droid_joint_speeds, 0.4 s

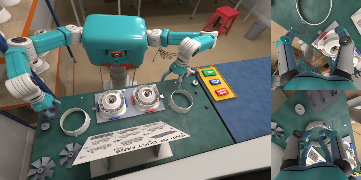R joints 107 56 -78 67 -74 101 100, 577 -277 148, -1 1 -100, -42 91 1, 28, tips 0 -21 123, 20 0 123, 0 21 123, -20 0 123. L joints 100 88 -61 111 -64 105 60, 399 342 183, 1 -1 -100, 99 16 1, 114, tips 0 67 123, 60 0 123, 0 -60 123, -62 0 124. Torso joints 266. Base. Camera 848 78 764, -54 7 -84, 3 100 6

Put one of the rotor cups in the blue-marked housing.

[-0.25, -0.03, -0.04, -0.52, -0.16, -0.15, -0.98, 0.78, 0.000, 0.000, 0.000, 0.000, 0.000, 0.000, 0.000, 0.000, 0.000, 0.000, 0.000, 0.000, 0.00, 0.00, 0.00, 0.00, 0.00, 0.00, 0.00, 0.34, 0.000, -0.033, 0.001, -0.034, 0.000, 0.000, 0.000, 0.035, 0.000, 0.031, 0.000, 0.000, 0.000, 0.000, 0.000, 0.000]
